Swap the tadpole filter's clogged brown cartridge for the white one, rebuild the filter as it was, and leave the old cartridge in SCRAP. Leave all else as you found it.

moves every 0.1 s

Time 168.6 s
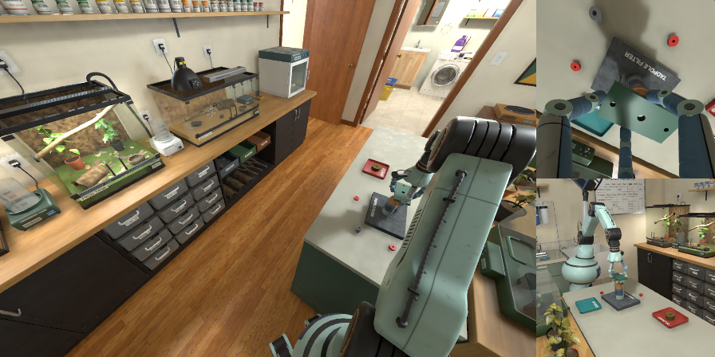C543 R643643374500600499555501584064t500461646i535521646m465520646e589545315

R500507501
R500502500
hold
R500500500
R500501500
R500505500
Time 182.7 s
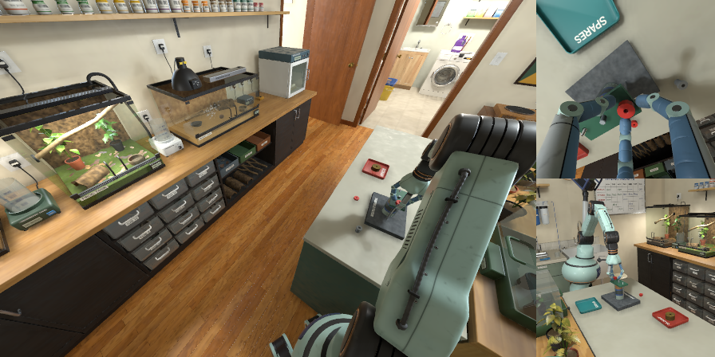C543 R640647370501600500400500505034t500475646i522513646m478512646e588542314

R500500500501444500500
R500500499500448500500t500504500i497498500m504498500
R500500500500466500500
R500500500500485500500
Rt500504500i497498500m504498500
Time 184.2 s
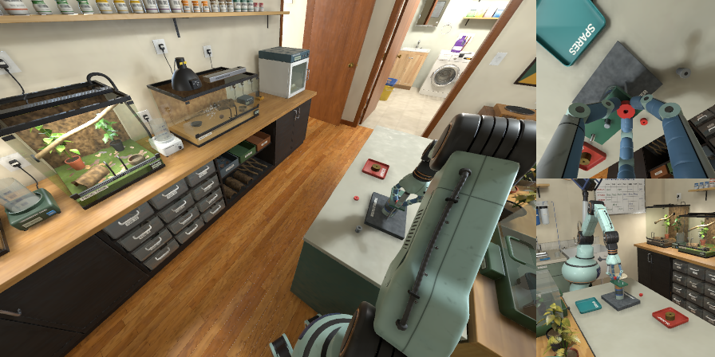C543 R640647370501600501411500547019t500484646i516507646m484511646e588542314

R500500501499556500500
R500500501500555500500
R501500501500556500500
R501500501499555500500
R501500500499555500500
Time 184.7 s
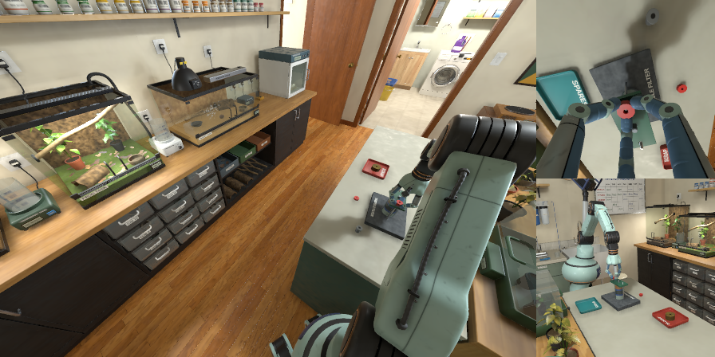C543 R640648370501600499495501600019t500483646i516507646m484511646e588543314

R501500500500556500500
R502500500500556500500
R502500500500556500500
R502500500499556499500i479492488
R502500499499556499500
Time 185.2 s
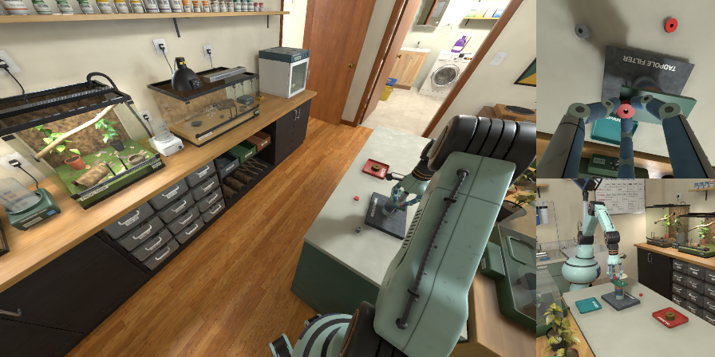C543 R640648370500600499584501554019t500483646i516507646m485511646e588543314

R502500499500556500500
R502500499500555500500
R502500499500555500500
R501500498500556500500
R501500498500556500500
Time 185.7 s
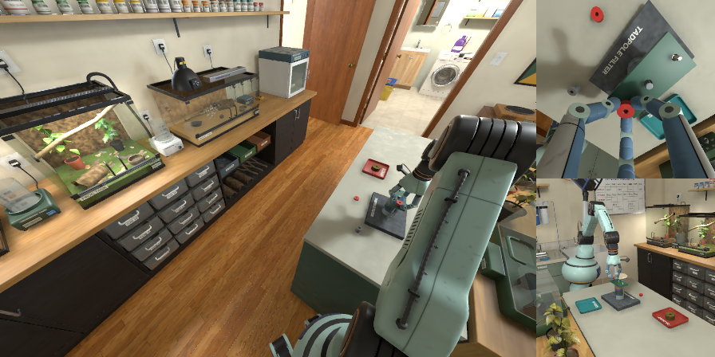C543 R640648370499600500588501453019t500483646i515507646m484510646e589543314

R501500498499555500500
R501500498499555500500
R500500498499556500500
R500500498500556500500
R500500498500556500500
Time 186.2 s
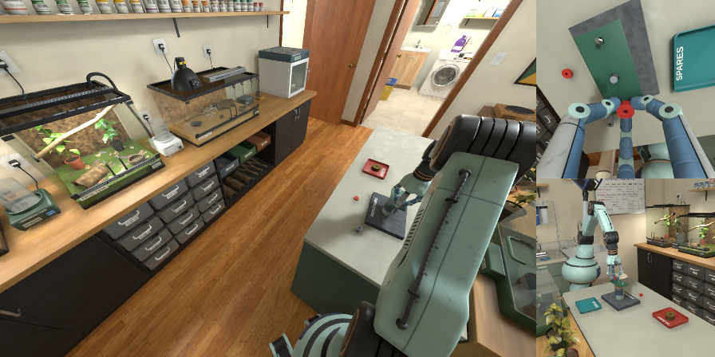C543 R640648370499600501504501400019t500483646i515507646m484510646e588543314

R500500498499555500500
R499500499499552500500t501513494i484494492m514491492
R499500499499535500500t500504498i495498498m505497498
R499500499500511500500t500499500i501500500m499500500
R499500499500481500500t500497500i503501500m498501500
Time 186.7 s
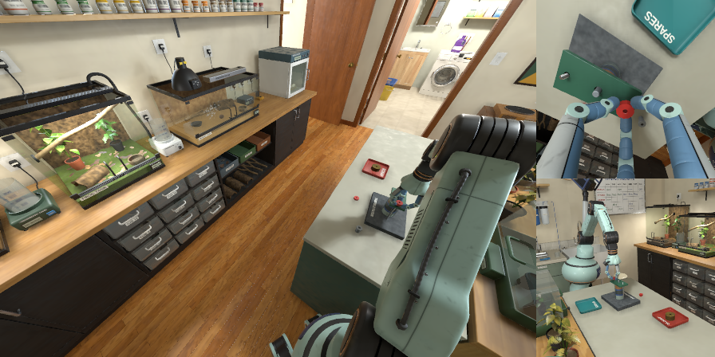C543 R640648370500600501450501414023t500481647i516508646m482511646e588542314

R500500500500457500500t500495500i504503500m496502500
R500500500500446500500t500494500i505504500m495503500
R500500500500444500500m496502500
R500500500500445500500t500498500m499501500
R500500500500445501500
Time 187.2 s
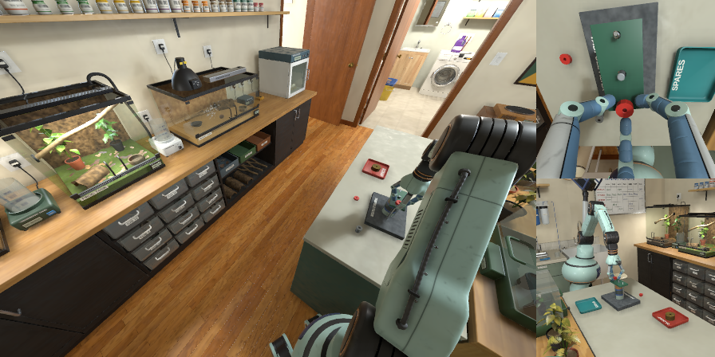C543 R640648370499600500546500411034t500475647i521512646m478513646e588543314

R500500500501445501500
R500500500501445500500
R500499500500445500500
R500500500500445500500
R500500500501445500500
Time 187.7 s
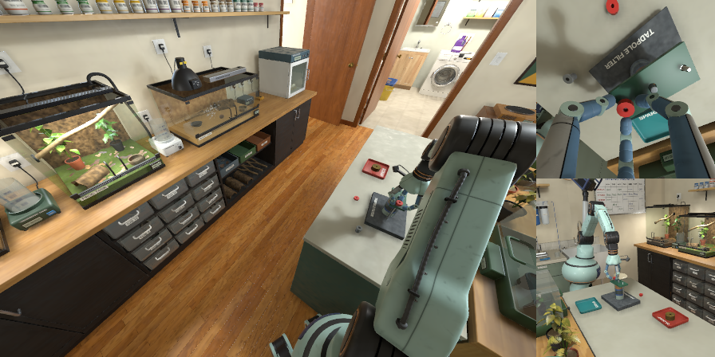C543 R640648370499600499600500495034t500475647i522512646m479513646e589543314

R500500500501444500500
R500500500500444500500
R500500500500445500500
R500500500500445500500
R500500500500445500500
